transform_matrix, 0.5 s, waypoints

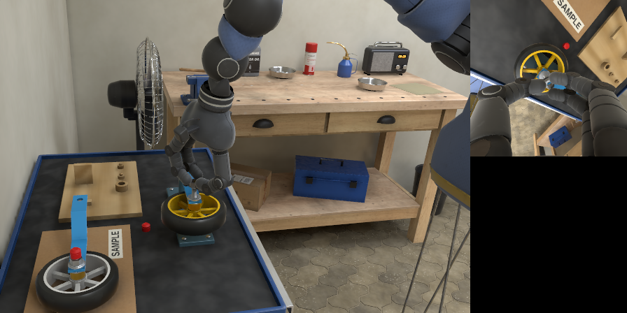R 738 -132 116, 13 -22 -97, 53 -81 26, 3, tips 0 -16 159, 15 10 160, -15 10 160. Camera 910 666 531, -27 -87 -40, -96 28 5
matrix: 0.838 0.530 0.128 0.738 0.545 -0.808 -0.223 -0.132 -0.015 0.256 -0.966 0.116; gripper: 0.003; thumb: 0.000 -0.016 0.159; index: 0.015 0.010 0.160; middle: -0.015 0.010 0.160

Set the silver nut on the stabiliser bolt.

matrix: 0.839 0.527 0.135 0.737 0.544 -0.809 -0.221 -0.133 -0.007 0.259 -0.966 0.111; gripper: 0.000; thumb: 0.000 -0.011 0.157; index: 0.015 0.007 0.159; middle: -0.015 0.006 0.158
